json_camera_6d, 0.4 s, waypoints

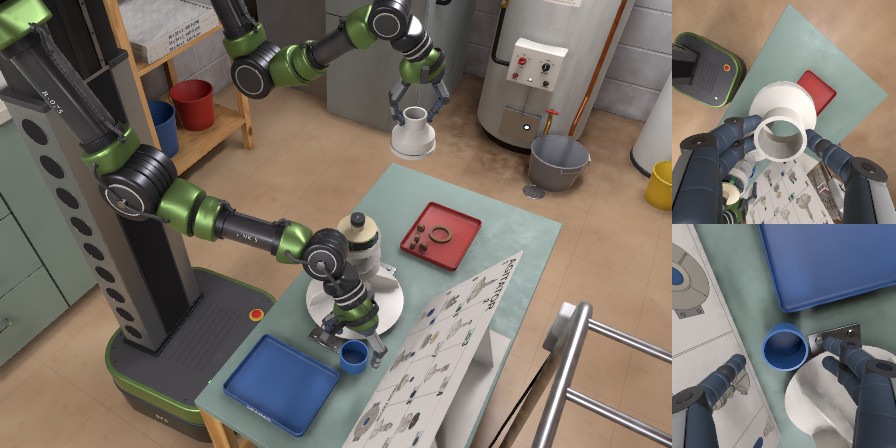R 37 242 1039, 0 70 71, -76 -46 46, 84, tips 0 -51 146, 12 50 147, -12 50 147. L 172 -231 1124, 1 70 71, 100 0 -1, 41, tips 0 27 144, 12 -31 146, -12 -31 146. Base. Camera 1722, 0 -70 -71
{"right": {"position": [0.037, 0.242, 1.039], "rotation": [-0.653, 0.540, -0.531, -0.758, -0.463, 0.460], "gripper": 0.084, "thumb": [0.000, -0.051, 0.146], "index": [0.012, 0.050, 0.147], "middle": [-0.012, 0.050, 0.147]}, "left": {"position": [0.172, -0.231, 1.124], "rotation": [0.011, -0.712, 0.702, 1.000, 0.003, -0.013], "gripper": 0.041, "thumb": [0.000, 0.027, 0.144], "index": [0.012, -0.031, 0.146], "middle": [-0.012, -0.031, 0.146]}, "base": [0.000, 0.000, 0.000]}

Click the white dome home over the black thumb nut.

{"right": {"position": [0.037, 0.242, 1.040], "rotation": [-0.652, 0.543, -0.530, -0.759, -0.462, 0.460], "gripper": 0.084, "thumb": [0.000, -0.051, 0.146], "index": [0.012, 0.051, 0.147], "middle": [-0.012, 0.050, 0.147]}, "left": {"position": [0.098, -0.149, 1.011], "rotation": [0.011, -0.711, 0.703, 1.000, 0.012, -0.003], "gripper": 0.027, "thumb": [0.000, -0.012, 0.125], "index": [0.012, 0.006, 0.131], "middle": [-0.012, 0.007, 0.130]}, "base": [0.000, 0.000, 0.001]}
